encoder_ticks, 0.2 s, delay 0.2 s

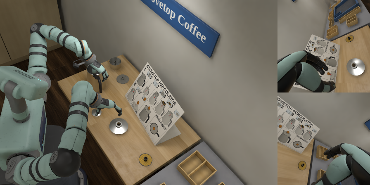R joints 140 51 -86 110 -111 100 -123, 404 -10 437, 0 0 -100, 100 0 0, 81, tips 13 -10 103, 18 89 104, 3 90 105. L joints 69 115 -40 134 126 -67 41, 375 290 338, 0 0 -100, -91 41 0, 28, tips 13 -18 105, 18 -59 106, 3 -59 105. Torso joints 250. Base. Camera 389 -668 1390, 14 62 -77, 99 -13 7
3641,2632,1071,3295,781,3185,651,81,13,-10,103,18,89,104,3,90,105,2830,3361,1588,3569,3482,1287,2510,28,13,-18,105,18,-59,106,3,-59,105,250,0,0,2048

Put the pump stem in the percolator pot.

3641,2631,1070,3294,780,3185,650,81,13,-10,103,18,89,104,3,90,105,2798,3432,1436,3605,3530,1488,2121,13,13,-29,103,18,-50,104,3,-53,104,250,0,0,2048
